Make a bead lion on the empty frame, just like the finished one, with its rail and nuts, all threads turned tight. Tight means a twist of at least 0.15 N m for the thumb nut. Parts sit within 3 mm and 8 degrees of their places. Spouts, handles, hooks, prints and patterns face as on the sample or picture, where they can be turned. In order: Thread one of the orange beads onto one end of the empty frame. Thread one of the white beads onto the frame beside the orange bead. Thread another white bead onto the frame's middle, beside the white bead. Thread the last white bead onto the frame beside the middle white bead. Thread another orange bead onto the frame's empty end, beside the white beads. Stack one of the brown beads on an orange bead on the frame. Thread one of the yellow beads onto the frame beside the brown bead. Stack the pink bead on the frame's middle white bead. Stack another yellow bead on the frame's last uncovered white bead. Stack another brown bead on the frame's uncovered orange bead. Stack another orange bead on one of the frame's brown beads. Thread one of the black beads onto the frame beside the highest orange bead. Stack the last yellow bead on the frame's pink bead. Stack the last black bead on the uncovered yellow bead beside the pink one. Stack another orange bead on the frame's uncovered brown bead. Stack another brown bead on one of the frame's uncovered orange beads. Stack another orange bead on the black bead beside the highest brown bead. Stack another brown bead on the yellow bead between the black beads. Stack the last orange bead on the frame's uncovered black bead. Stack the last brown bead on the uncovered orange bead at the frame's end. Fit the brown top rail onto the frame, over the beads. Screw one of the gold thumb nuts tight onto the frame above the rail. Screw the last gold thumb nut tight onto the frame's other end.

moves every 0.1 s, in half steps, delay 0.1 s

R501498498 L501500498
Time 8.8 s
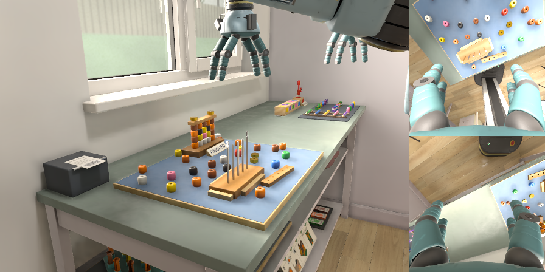C515 R612509497500600500415500448111t519434631i519566631m481566631r481434631e684466472 L524512435500600500585500552112t519566631i519434631m481434631r481566631e498468364

B500499502
B500497508
B500495517
B501492525
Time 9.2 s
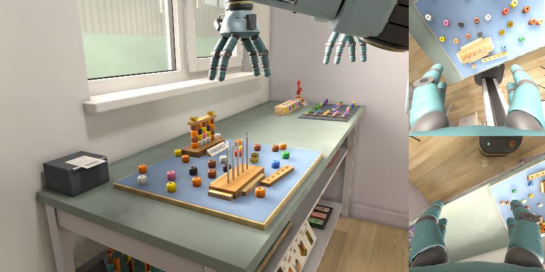C515 R610509498500600500416500446111t519434631i519566631m481566631r481434631e682466474 L524512433500600500584500554112t519566631i519434631m481434631r481566631e499468361

B501489533
B502486541
R502500500 L502498500 B502483549
B502481555
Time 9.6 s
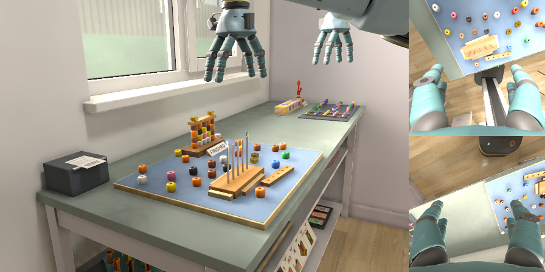C515 R601509499500600500422500438111t519434631i519566631m481566631r481434631e676466481 L521512426500600500578500562112t519566631i519434631m481434631r481566631e503468354

B502479562
B503477567
B504476573
B504474577
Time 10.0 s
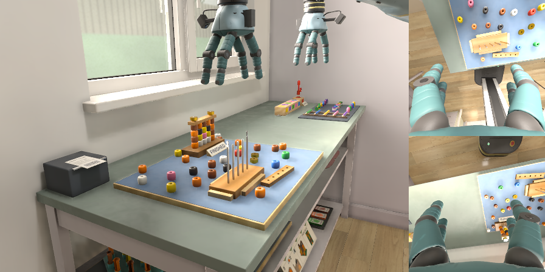C515 R584509498500600500434500425111t519434631i519566631m481566631r481434631e662466494 L518512413500600500566500575112t519566631i519434631m481434631r481566631e513468339

B504473580
B504472582
B504472585
B504471586
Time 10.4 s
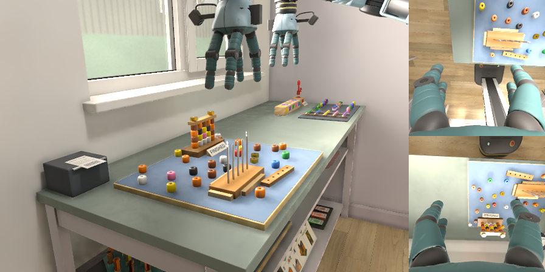C515 R562509494500600500454500411111t519434631i519566631m481566631r481434631e639466507 L518512395500600500546500589112t519566631i519434631m481434631r481566631e530468322

B504471586
B504472585
B504472583
B504473581
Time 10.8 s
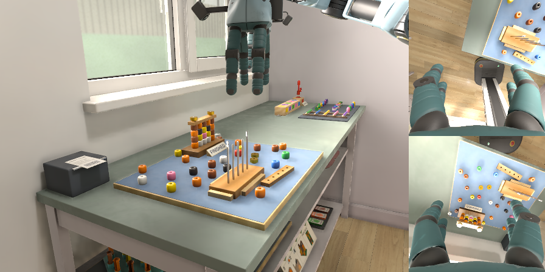C515 R538509481500600500480500402111t519434631i519566631m481566631r481434631e605466516 L524512374500600500520500598112t519566631i519434631m481434631r481566631e558468307

B504474578
B504475574
B503477569
B503479563
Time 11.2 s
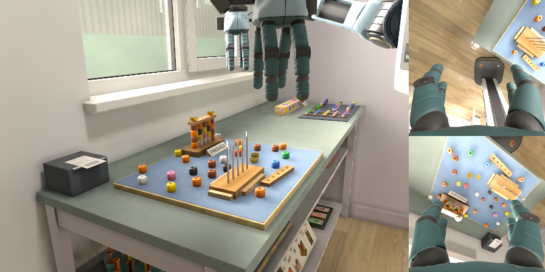C515 R524509469500600500500500400111t519434631i519566631m481566631r481434631e586466516 L531512361500600500500500600112t519566631i519434631m481434631r481566631e575468302

B502481557
B502483551
B502485544
B502488536
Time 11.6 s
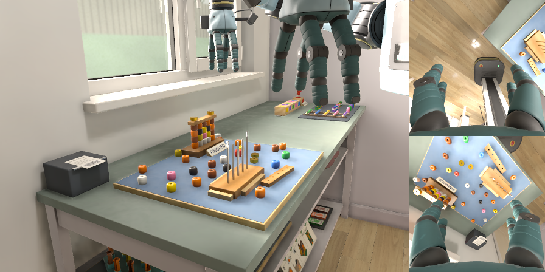C515 R514509455500600500517500402111t519434631i519566631m481566631r481434631e563466512 L539512351500600500483500598112t519566631i519434631m481434631r481566631e596468300

B501491527
B500494519
B500496511
hold
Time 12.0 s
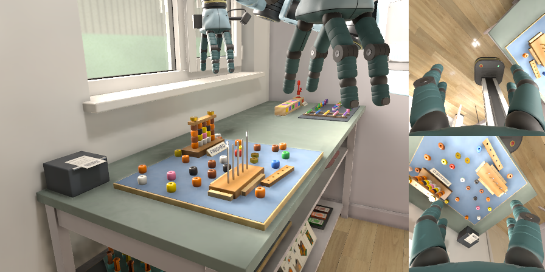C515 R511509450500600500523500403111t519434631i519566631m481566631r481434631e557466510 L543512347500600500477500597112t519566631i519434631m481434631r481566631e602468301

hold
hold
hold
hold
R496520493500494500500t500504500i500496500m500496500r500504500
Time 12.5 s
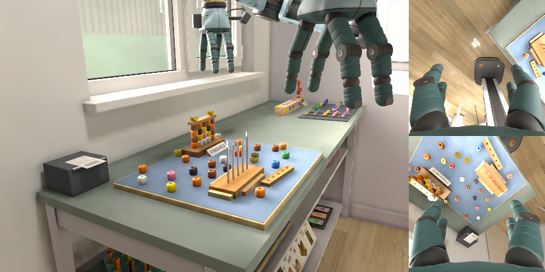C515 R510509450500600500523500403111t519434631i519566631m481566631r481434631e557466510 L542512347500600500476500597112t519566631i519434631m481434631r481566631e602468301

R490544484500488500500t500512500i500488500m500488500r500512500
R478576470500482500500
R472598462500476500500t500511500i500489500m500489500r500511500
R467612457498472500500t500511499i500490499m500490499r500510499
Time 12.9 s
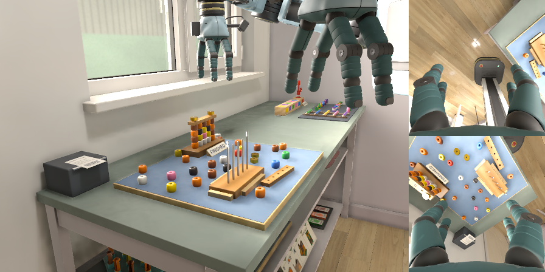C515 R509515448501600500529500404097t519444631i519557632m481557632r481443632e555468508 L543512347500600500476500597112t519566631i519434631m481434631r481566631e602468301

R466618455499470502500t500511500i500489500m500489500r500511500
R466620453499470502500t500511500i500489500m500489500r500511500
R468622452499470502500t500512500i500488500m500488500r500512500
R468622452499470502500t500512500i500489500m500489500r500511500
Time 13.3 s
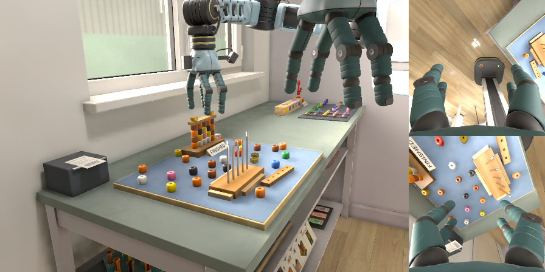C515 R503535440501600500544500410072t519457631i519545631m481545631r481455631e548474501 L543512347500600500477500597112t519566631i519434631m481434631r481566631e602468301

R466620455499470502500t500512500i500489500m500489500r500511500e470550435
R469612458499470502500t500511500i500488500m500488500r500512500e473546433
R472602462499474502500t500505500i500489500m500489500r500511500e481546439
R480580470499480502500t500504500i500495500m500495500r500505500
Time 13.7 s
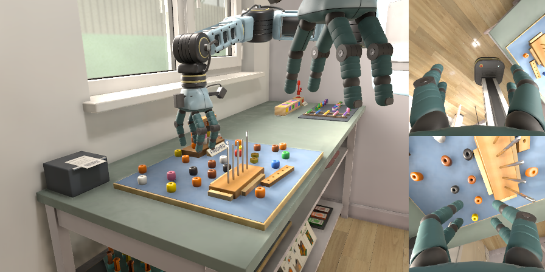C515 R496558431501600500561499421042t519472631i519531631m481531631r481469631e542485488 L543512347500600500477500597112t519566631i519434631m481434631r481566631e602468301

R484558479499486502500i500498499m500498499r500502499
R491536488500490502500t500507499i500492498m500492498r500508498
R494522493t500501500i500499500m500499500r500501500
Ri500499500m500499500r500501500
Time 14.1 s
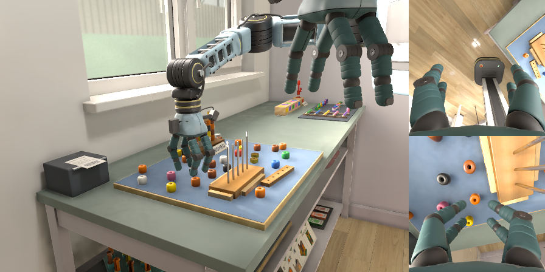C515 R493568428501600500568499426031t519477631i519524630m481524630r481476630e541489482 L543512347500600500477500597112t519566631i519434631m481434631r481566631e602468301

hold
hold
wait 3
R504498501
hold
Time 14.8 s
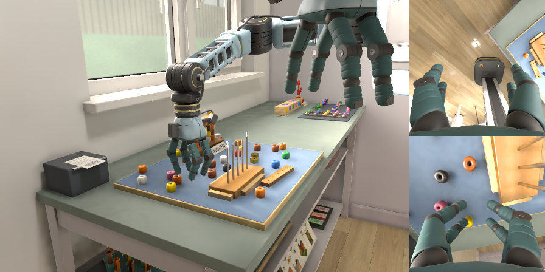C515 R493569427500600500568500427033t519475631i519525631m481525631r481475631e541490482 L543512347500600500476500597112t519566631i519434631m481434631r481566631e602468301

hold
R502498501
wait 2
R500482502497496503500
R499466502495490505500
R495462503490478511500
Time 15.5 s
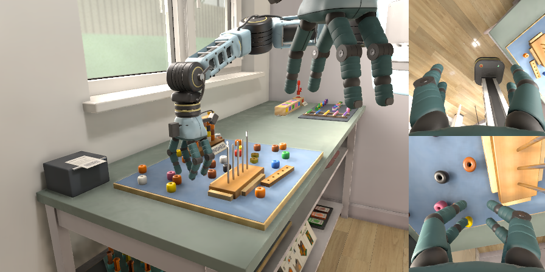C515 R493567427500600499569500427033t519475631i519525631m481525631r481475631e542488484 L543512347500600500477500597112t519566631i519434631m481434631r481566631e602468301

R491474506487470514500
R487490507483464515500
R486498510481460515500
R486504510479460514500
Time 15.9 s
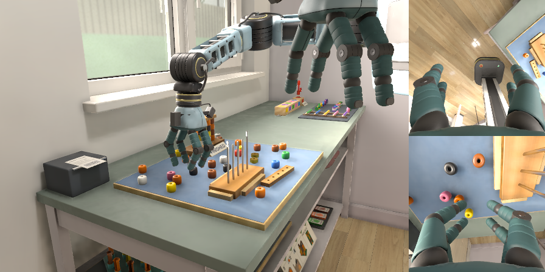C515 R491563428493599491580500441033t519475631i519525631m481525631r481475631e543488490 L543512347500600500476500597112t519566631i519434631m481434631r481566631e602468301

R488506511478460512500
R486506512476460512500
R486506512476460510500
R484506512476460510500
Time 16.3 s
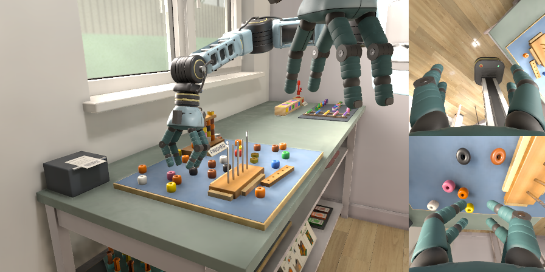C515 R489564429490597476592500462033t519475631i519525631m481525631r481475631e545491497 L543512347500600500476500597112t519566631i519434631m481434631r481566631e602468301

R484508512477460508500
R486506512477462508500
R488506511479466505500
R490504509483472504500
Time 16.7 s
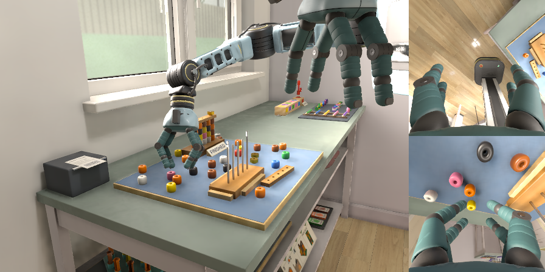C515 R486565431493592463598500482033t519475631i519525631m481525631r481475631e546494499 L543512347500600500476500597112t519566631i519434631m481434631r481566631e602468301

R493504506486480501500
R497502503492486500500
R499500502
R500500502498496500500
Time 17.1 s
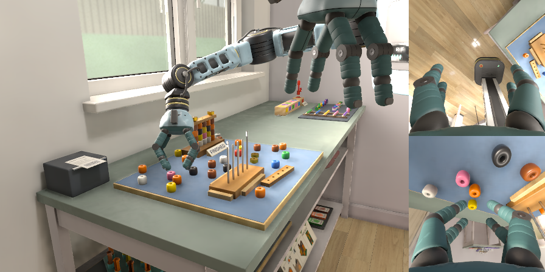C515 R484566432498589454600500495033t519475631i519525631m481525631r481475631e547498499 L543512347500600500476500597112t519566631i519434631m481434631r481566631e602468301

hold
hold
hold
R502510500
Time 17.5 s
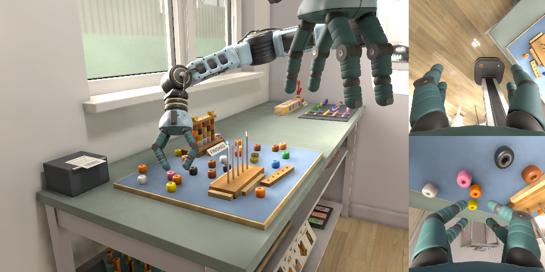C515 R484566432499588453600500497033t519475631i519525631m481525631r481475631e547498499 L543512347500600500476500597112t519566631i519434631m481434631r481566631e602468301

R500522500
R500532500
R500532500t500505500i500495500m500495500r500505500
R502526500i500491500m500491500r500509500
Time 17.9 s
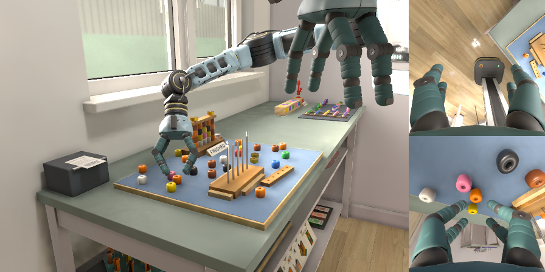C515 R484571432499588453600500497032t519476631i519524631m481524631r481476631e547500497 L543512347500600500476500597112t519566631i519434631m481434631r481566631e602468301

R504518499t500505500i500496500m500496500r500504500
R502508501t500505500i500496500m500496500r500504500
Rt500502500
Rt500504498i500493498m500493498r500507498
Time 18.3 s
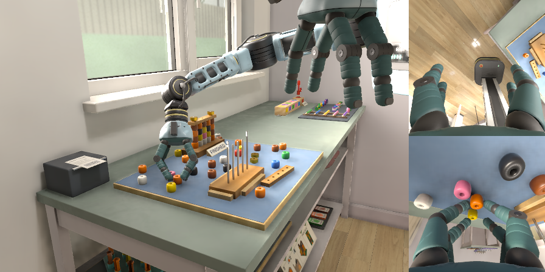C515 R484573432499588453600500497021t519482631i519519631m481519631r481481631e547502497 L543512347500600500477500597112t519566631i519434631m481434631r481566631e602468301

Rt500505498i500491497m500492497r500508497
Rt500506498i500491497m500492498r500508498
Rt500505499i500492498
R506486500500502500500m500498500r500502500
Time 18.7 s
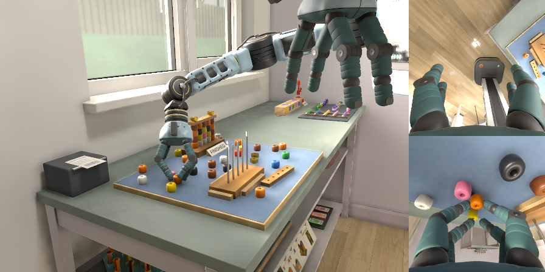C515 R484574432499588453600500497018t519483631i519517630m481510629r481490629e547502497 L543512347500600500476500597112t519566631i519434631m481434631r481566631e602468301

R515464502500504500500
R537440507500512500500
R569424514500522500500
R597418519500532500500
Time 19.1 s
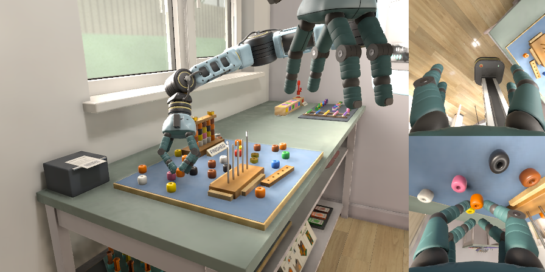C515 R489566433496588453600500491018t519483631i519517631m481510629r481490629e549497505 L542512347500600500477500597112t519566631i519434631m481434631r481566631e602468301

R617416522500536500500
R621418521500538498500
R621418521500538498500
R616422520500538498500
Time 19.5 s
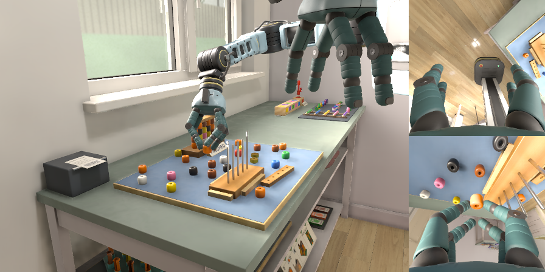C515 R508551437485588456595501469018t519483631i519517631m481510629r481490629e562489521 L543512347500600500476500597112t519566631i519434631m481434631r481566631e602468301

R613428521500536498500
R597438519500530498500
R576454514500524498500
R549472508500516498500
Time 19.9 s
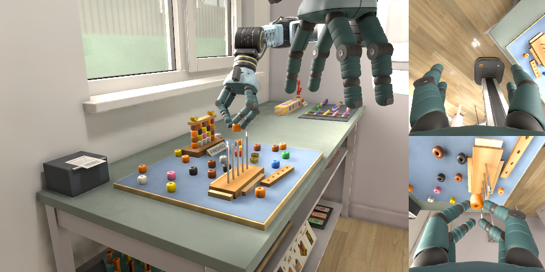C515 R524540441476588459587501451018t519483631i519517631m481510629r481490629e573487530 L543512347500600500476500597112t519566631i519434631m481434631r481566631e602468301

R530490505
R515500502500504498500
hold
hold
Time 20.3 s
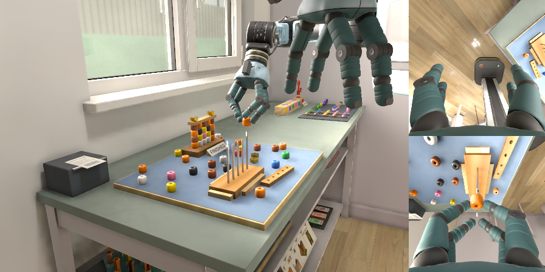C515 R527539441475588460585500447018t519483631i519517631m481510629r481490629e575487532 L542512347500600500477500597112t519566631i519434631m481434631r481566631e602468301

hold
R501508498
R501518496
R501526496
R501530498504500499500
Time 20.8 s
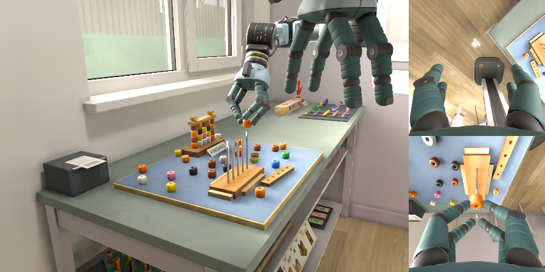C515 R527541441475588460585500447018t519483631i519517631m481510629r481490629e575488531 L543512347500600500477500597112t519566631i519434631m481434631r481566631e602468301

R501538498511500493500e471496483 Le500500500
R501546496519500487500t500506499i500491498m500499500r500501500
R499558494529500483500
R499568494536500479500
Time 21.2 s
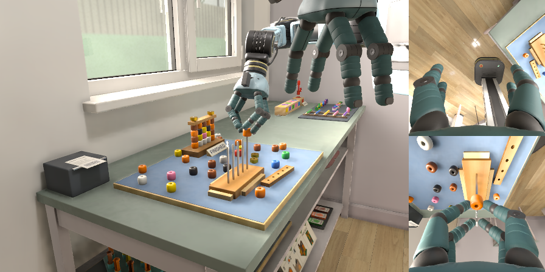C515 R527547440478591464585500447017t519483631i519517631m481510629r481490629e571487529 L543512347500600500476500597112t519566631i519434631m481434631r481566631e602468301

R498572492537500476500
R499572494537500476500t500504498i500493497m500501500r500499500
R499564494534500479500t500503499i500494498m500503501r500497501
R499556496529500485500t500502500i500496499
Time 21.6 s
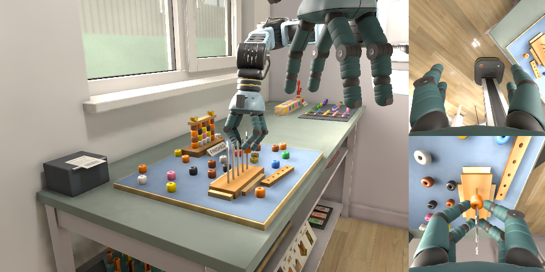C515 R527561440493599487585499448017t519483631i519517631m481509629r481490629e556489515 L542512347500600500477500597112t519566631i519434631m481434631r481566631e602468301

R501542496522500488500t500501500i500499500m500500501r500500501
R502530500515500492500t500499500i500501500m500499499r500501499
R502516500t500497500i500503500m500501500r500499500
Rt500495500i500505500m500504500r500496500
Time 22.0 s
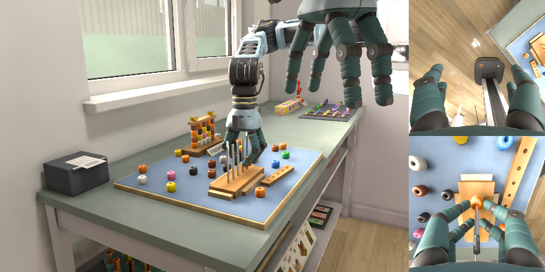C515 R527568440500600500585500448020t519482632i519518632m481510629r481490629e551491509 L543512347500600500477500597112t519566631i519434631m481434631r481566631e602468301

Rt500492499i500508499m500512501r500488501
Rt500495499i500506499m500512501r500488501
Rm500510501r500490501
Ri500501500
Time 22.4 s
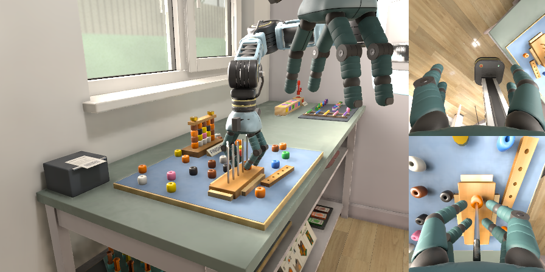C515 R527569440500600500585500448033t519475631i519524631m481519630r481481630e551491508 L543512347500600500476500597112t519566631i519434631m481434631r481566631e602468301

R502484501m500503501r500497501
R502462501e501480504
R501428504498502500500
R500396506496502501500
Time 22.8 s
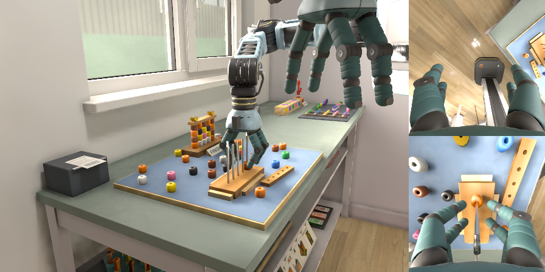C515 R527565440500600500585500448034t519475631i519526631m481525631r481475631e552488510 L543512347500600500476500597112t519566631i519434631m481434631r481566631e602468301

R494378516495504503500
R490376527489506507500
R482412546484512512500
R473472566475516516500
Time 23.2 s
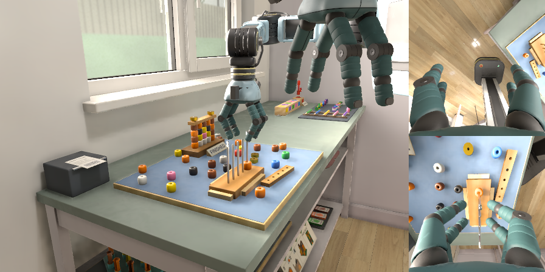C515 R525546442497600495584500445034t519475631i519525631m481525631r481475631e558483517 L543512347500600500476500597112t519566631i519434631m481434631r481566631e602468301

R465532583470520522500
R463574590467522525500
R465590589469522526500
R469594584474522527500
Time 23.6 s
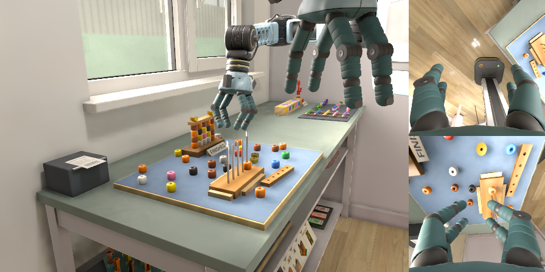C515 R519551455484596479577499436034t519475631i519525631m481525631r481475631e573488530 L543512348500600500476500597112t519566631i519434631m481434631r481566631e602468301

R474582570477518524500
R481564554482514519500
R488544536489510513500
R493526522494506510500
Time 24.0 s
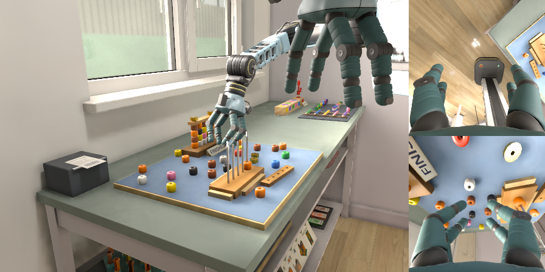C515 R514563466470591470571499429034t519475631i519525631m481525631r481475631e582491535 L543512348500600500476500597112t519566631i519434631m481434631r481566631e602468301

R497514511
R501506506499502502500
hold
hold
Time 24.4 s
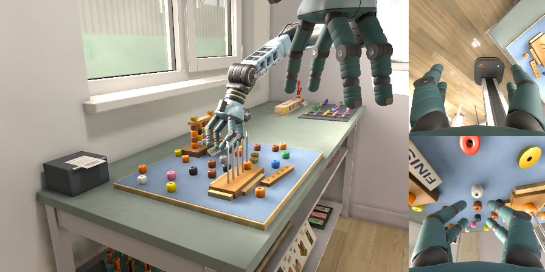C515 R513566469466588468569500427034t519475631i519525631m481525631r481475631e584491536 L543512347500600500476500597112t519566631i519434631m481434631r481566631e602468301

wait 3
R501498498
hold
R501498498
hold
hold
R501510498
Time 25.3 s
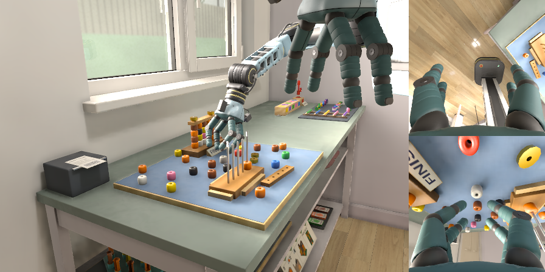C515 R513566468466588468568500427034t519475631i519525631m481525631r481475631e584491536 L543512347500600500476500597112t519566631i519434631m481434631r481566631e602468301

R501522498
R501532498
R502532500t500505500i500494500m500495500r500505500
R502526500t500509500i500490500
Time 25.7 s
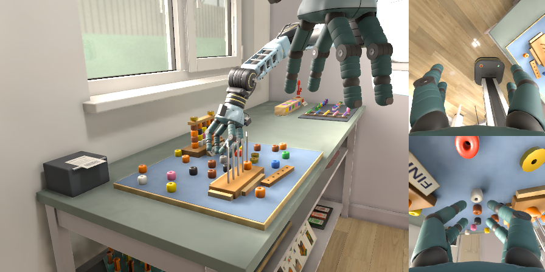C515 R513570468466588468568500427034t519475631i519525631m481525631r481475631e582491535 L543512347500600500476500597112t519566631i519434631m481434631r481566631e602468301

R502518500t500504500i500495500m500495500r500505500
Rt500504500i500495500m500495500r500505500
Rt500499500i500499500m500495500r500505500
Rt500503500i500495499m500496499r500504499
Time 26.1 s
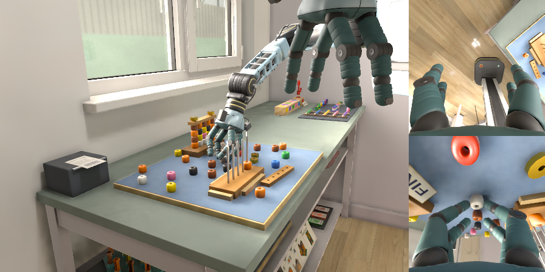C515 R513573468466588468568500427021t519481631i519519631m481519631r481481631e581492534 L543512347500600500477500597112t519566631i519434631m481434631r481566631e602468301

Rt500505498i500491497m500493497r500507497
hold
Rt500506498i500491497m500495498r500505498
R503488497
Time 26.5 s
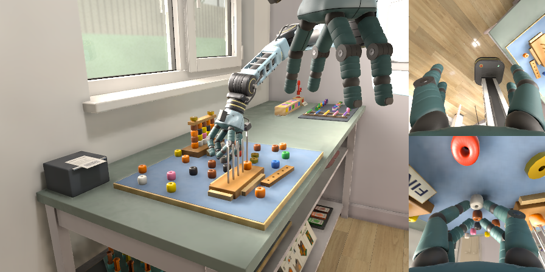C515 R513574468466588468568500427018t519482630i519517631m481512629r481488629e581492534 L543512347500600500476500597112t519566631i519434631m481434631r481566631e602468301

R504466493500498500500
R509440477500494500500
R516418455500490500500
R523406435500486500500
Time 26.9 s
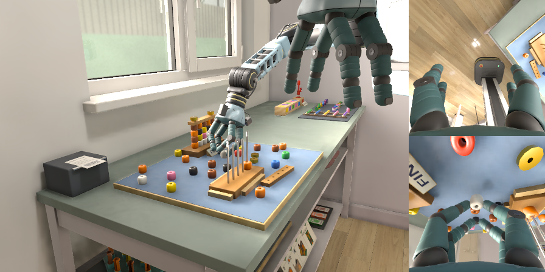C515 R513567466467588467570500428018t519483630i519517631m481511628r481489628e582492535 L543512348500600500476500597112t519566631i519434631m481434631r481566631e602468301

R528402423500482500500
R529400419500480500500
R529400417500480500500e463478483 Le498502500
R530414414500480500500
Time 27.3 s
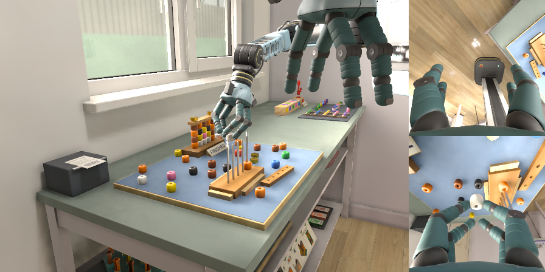C515 R519549452470588464577500437018t519483630i519517631m481511628r481489628e579489533 L543512347500600500476500597112t519566631i519434631m481434631r481566631e602468301

R530438414500480500500
R528468423500482500500
R522494439498486500500
R517508461498490500500
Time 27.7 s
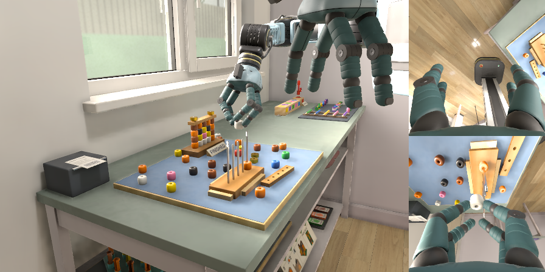C515 R523541438474589462583501445018t519483630i519517631m481511628r481489628e570486528 L543512347500600500477500597112t519566631i519434631m481434631r481566631e602469301

R511512477
R507508488
hold
hold
